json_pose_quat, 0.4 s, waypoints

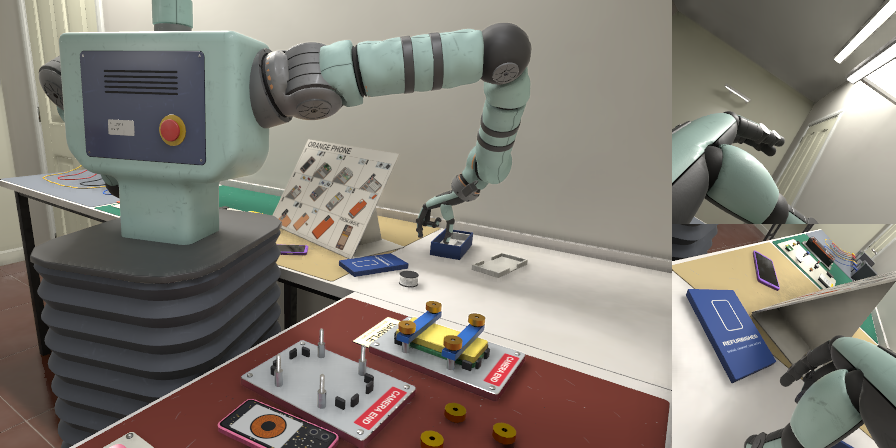R 327 -432 77, -8 5 -100, 39 92 1, 34, tips 13 7 104, 13 71 105, 5 37 62. L 487 327 483, 97 21 11, 24 -87 -44, 81, tips 13 10 103, 18 -89 104, 3 -89 105. Base. Camera -729 -521 386, 92 28 -27, 29 -96 2
{"right": {"position": [0.327, -0.432, 0.077], "rotation": [0.044, -0.196, -0.979, -0.016], "gripper": 0.034, "thumb": [0.013, 0.007, 0.104], "index": [0.013, 0.071, 0.105], "middle": [0.005, 0.037, 0.062]}, "left": {"position": [0.487, 0.327, 0.483], "rotation": [0.246, -0.661, 0.081, -0.704], "gripper": 0.081, "thumb": [0.013, 0.010, 0.103], "index": [0.018, -0.089, 0.104], "middle": [0.003, -0.089, 0.105]}, "base": [0.000, 0.000, 0.000]}

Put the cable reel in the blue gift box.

{"right": {"position": [0.229, -0.404, 0.064], "rotation": [0.082, -0.278, -0.957, -0.028], "middle": [0.005, 0.036, 0.062]}}
